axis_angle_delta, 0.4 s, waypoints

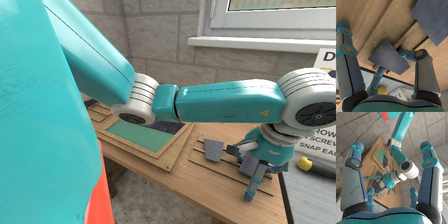R 335 -90 206, -35 93 -7, 89 36 27, 126, tips 0 -73 123, 72 0 123, 0 72 123, -72 0 123. L 424 100 14, 17 7 -98, -37 93 1, 41, tips 0 26 123, 89 0 114, 0 -29 123, -90 0 114. Base. Head 54 34. Camera 128 71 313, 49 67 -57, 81 -59 0

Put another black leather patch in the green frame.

right position: 0.0 0.0 0.0
left position: -1.0 2.2 2.4; rotation: -0.78 -0.54 -0.32 1.7; gripper: 2.7; thumb: 0.0 -0.6 -0.2; index: -0.3 0.0 0.2; middle: 0.0 0.8 -0.2; ring: 0.2 0.0 0.1
base: 0.0 0.0 0.0
